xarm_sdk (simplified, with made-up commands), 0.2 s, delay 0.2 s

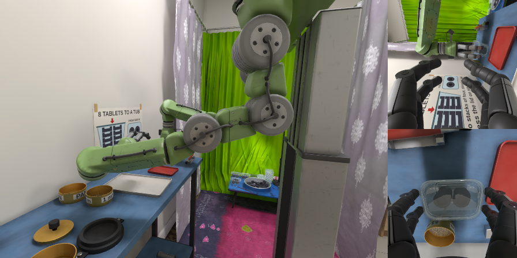R 497 -201 50, 0 -1 -100, -1 100 -1, 112, tips 18 -65 146, 18 63 147, -18 63 147, -18 -64 146. L 488 59 164, 0 -100 0, 0 0 -100, 39, tips 18 27 147, 18 -27 147, -18 -27 147, -18 27 146. Base. Camera 99 698 338, 27 -95 -15, -96 -28 3
right.set_servo_cartesian([496.5, -200.9, 50.4, -179.5, 0.1, -179.4])
right.set_gripper_position(757)
right.move_thumb(18.1, -65.4, 146.4)
right.move_index(18.4, 62.9, 146.8)
right.move_middle(-18.4, 63.2, 147.0)
right.move_ring(-18.4, -63.8, 146.3)
left.set_servo_cartesian([487.7, 59.4, 163.7, -89.9, -0.2, 179.8])
left.set_gripper_position(260)
left.move_thumb(18.4, 27.4, 146.8)
left.move_index(18.4, -27.2, 146.6)
left.move_middle(-18.4, -26.8, 146.9)
left.move_ring(-18.4, 26.8, 146.4)
base.move(0.0, 0.0, 0.0)

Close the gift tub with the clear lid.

right.set_servo_cartesian([496.9, -201.4, 54.9, -179.5, 0.1, -179.4])
right.set_gripper_position(768)
right.move_thumb(18.1, -64.6, 146.5)
right.move_index(18.4, 64.6, 146.8)
right.move_middle(-18.4, 64.0, 147.0)
right.move_ring(-18.4, -64.8, 146.3)
left.set_servo_cartesian([487.6, 59.4, 163.8, -89.9, -0.2, 179.8])
left.set_gripper_position(262)
left.move_thumb(18.4, 27.2, 146.4)
left.move_index(18.4, -27.0, 146.0)
left.move_middle(-18.4, -26.7, 147.0)
left.move_ring(-18.4, 26.9, 146.3)
base.move(0.0, -0.1, 0.0)
